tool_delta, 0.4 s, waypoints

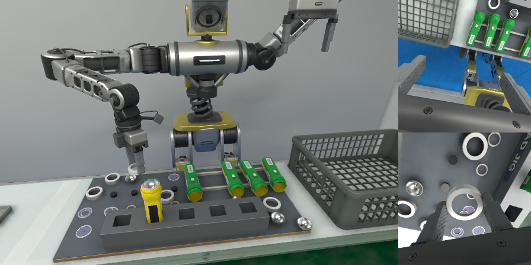R -193 377 556, 3 100 -6, 62 -7 -78, 51. L 297 68 671, 0 100 0, -99 0 -12, 110. Base. Camera 520, -1 44 90, 100 2 0

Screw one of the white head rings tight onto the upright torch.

R492567444493495410498 L500500500 B500500500
